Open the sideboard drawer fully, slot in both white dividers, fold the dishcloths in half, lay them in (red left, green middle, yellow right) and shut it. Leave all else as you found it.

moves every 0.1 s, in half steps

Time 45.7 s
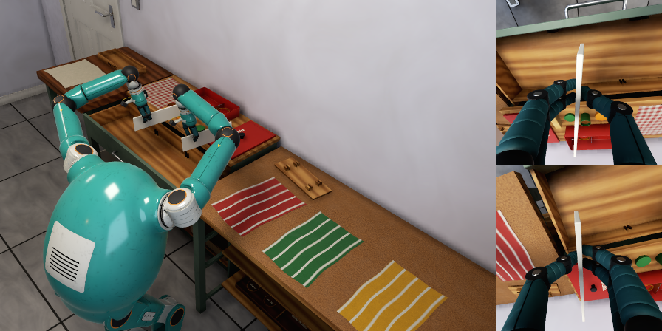C538 R449775652516598511443500582000t500492645i512508646m488508646e491732590 L393775688516598511443500582000t500508645i512492647m488491646e320741648

B498536530
B498535529
B498533527
B499530524
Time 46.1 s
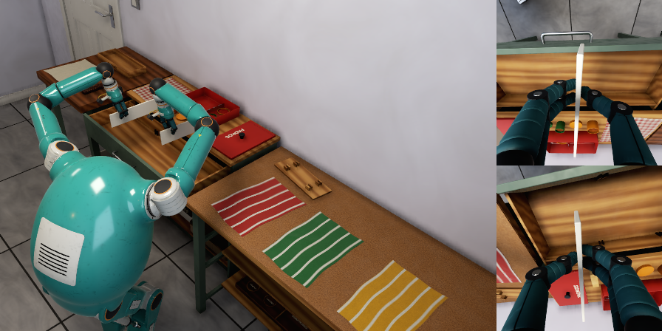C538 R427775661515598512437500577000t500492645i512508646m488508646e471732605 L368775693515598512437500577000t500508645i512492647m488491646e296741648

B499526521
B499521518
B499517515
Rt500526484 B499512510
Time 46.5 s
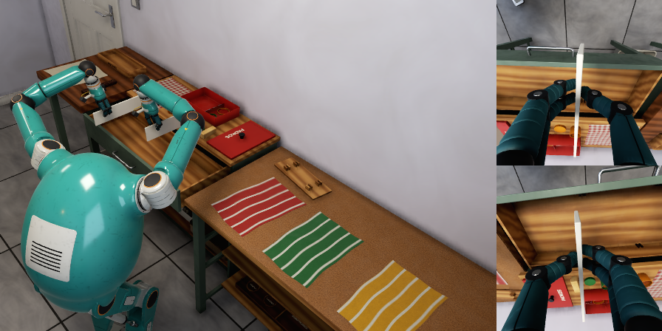C538 R408775668514598513432500573000t500492645i512508646m488508646e458732614 L347775696514598513432500573000t500508645i512492647m488491646e281741646

B500506505
hold
hold
hold
